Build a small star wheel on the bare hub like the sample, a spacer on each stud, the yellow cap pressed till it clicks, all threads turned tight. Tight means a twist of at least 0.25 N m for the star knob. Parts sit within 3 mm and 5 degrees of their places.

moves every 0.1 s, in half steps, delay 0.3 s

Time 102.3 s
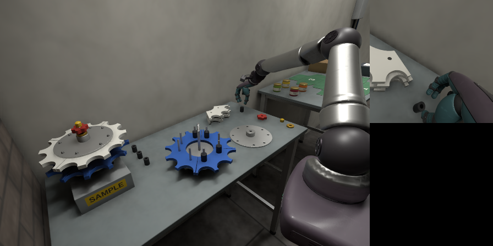C529 R574611511500600500453500588031t515523624i524570626m507570625r490540566l479539560e619526411

R497550495
R498538496
R499524498t500506500i500493500m500494500
Rt500502500i500498500m500499500
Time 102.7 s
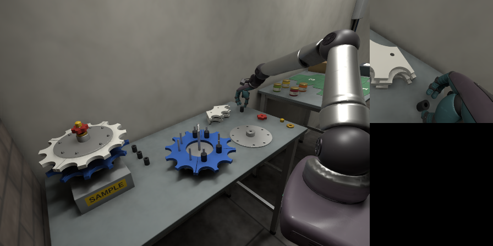C529 R574616510500600500453500588031t515523624i524570626m507570625r490540566l479539560e619527412

Rt501508499i500496499m499496499r500500499l500500499
R501498497t500505500i500494500m500495500r500500501l501500500
Ri500495500m500495500
Rt499503500i500496500m500496500r500500501
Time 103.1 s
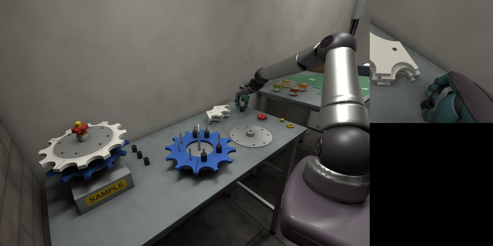C529 R573621510500600500453500588025t515527624i524566626m507567625r490540566l479539560e619530413

Rt500503499m500499499
Rt501510497i499496498m500496498r500500497l500500498
Rt502515495i499493498m499493497l500500497
Rt502515495i499493498m499492497r500500497
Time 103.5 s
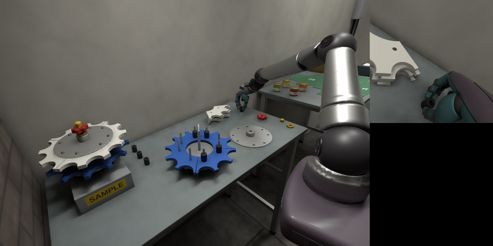C529 R573620510500600500453500588017t515531625i524561625m506563626r490540566l479539560e619530413

Rt501515495i499493498m499491497r500500497l501500497
R500484496500498500500i499493498r500500497
R498462492r500500497l501501498
R489436476500494500500r500500497l500500498
